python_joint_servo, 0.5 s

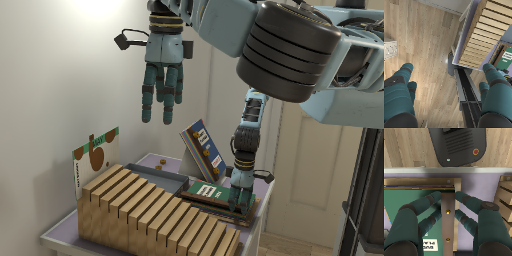R joints 30 47 -93 116 30 -70 6, 229 -147 53, 0 0 -100, 25 97 -1, 19, tips 19 -17 131, 19 18 131, -19 18 131, -19 -18 130. L joints 98 58 -80 115 -79 103 -31, 415 218 461, 0 0 -100, 0 -100 0, 112, tips 19 66 131, 19 -66 131, -19 -66 131, -19 66 131. Torso joints 870. Base. Camera 301 895 663, 8 -94 -33, -99 -11 6
right.servo_j([0.528, 0.829, -1.627, 2.027, 0.519, -1.230, 0.108])
right.gripper.move(0.019)
right.move_thumb(0.019, -0.017, 0.131)
right.move_index(0.019, 0.018, 0.131)
right.move_middle(-0.019, 0.018, 0.131)
right.move_ring(-0.019, -0.018, 0.130)
left.servo_j([1.713, 1.017, -1.396, 2.010, -1.374, 1.805, -0.548])
left.gripper.move(0.112)
left.move_thumb(0.019, 0.066, 0.131)
left.move_index(0.019, -0.066, 0.131)
left.move_middle(-0.019, -0.066, 0.131)
left.move_ring(-0.019, 0.066, 0.131)
torso.move(0.870)
base.move(0.000, 0.000, 0.000)

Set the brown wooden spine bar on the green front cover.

right.servo_j([0.521, 0.823, -1.628, 2.002, 0.513, -1.205, 0.102])
right.gripper.move(0.004)
right.move_thumb(0.019, -0.009, 0.127)
right.move_index(0.019, 0.003, 0.125)
right.move_middle(-0.019, 0.003, 0.125)
right.move_ring(-0.019, -0.005, 0.125)
left.servo_j([1.712, 1.015, -1.396, 2.007, -1.374, 1.805, -0.549])
